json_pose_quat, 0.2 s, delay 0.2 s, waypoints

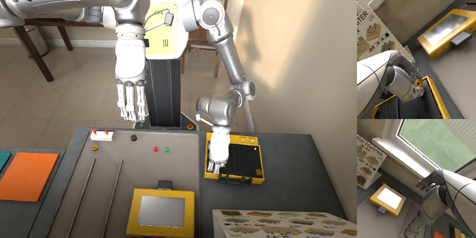R 561 38 443, 0 0 -100, 100 0 0, 104, tips 9 -10 133, 25 112 135, 7 113 135, -11 113 131. L 549 263 81, 0 0 -100, -100 3 0, 16, tips 16 -34 134, 26 -66 135, 6 -65 135, -11 -47 60. Base. Camera 949 150 836, -64 -3 -77, -4 100 0
{"right": {"position": [0.561, 0.038, 0.443], "rotation": [0.000, 0.707, 0.707, -0.001], "gripper": 0.104, "thumb": [0.009, -0.010, 0.133], "index": [0.025, 0.112, 0.135], "middle": [0.007, 0.113, 0.135], "ring": [-0.011, 0.113, 0.131]}, "left": {"position": [0.549, 0.263, 0.081], "rotation": [0.001, 0.696, -0.718, -0.003], "gripper": 0.016, "thumb": [0.016, -0.034, 0.134], "index": [0.026, -0.066, 0.135], "middle": [0.006, -0.065, 0.135], "ring": [-0.011, -0.047, 0.060]}, "base": [0.000, 0.000, 0.000]}

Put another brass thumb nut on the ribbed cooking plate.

{"left": {"position": [0.549, 0.263, 0.075], "rotation": [0.001, 0.694, -0.720, -0.001], "gripper": 0.001, "thumb": [0.013, -0.045, 0.131], "index": [0.025, -0.061, 0.133], "middle": [0.007, -0.061, 0.134]}, "base": [0.000, 0.001, 0.000]}
